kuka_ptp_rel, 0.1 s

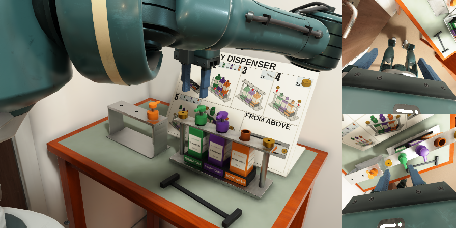R joints 66 55 -66 104 -102 97 85, 454 -277 982, 0 0 -100, -64 -77 0, 50. L joints 167 9 -138 129 -20 49 -126, 279 74 1136, 0 0 -100, 0 -100 0, 110. Torso joints 454. Base. Camera -291 -303 1257, 90 10 -42, 12 -99 1

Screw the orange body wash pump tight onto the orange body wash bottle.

R: PTP_REL {A1 0.90, A2 -4.12, A3 -1.06, A4 -2.75, A5 -0.82, A6 0.26, A7 -5.23}
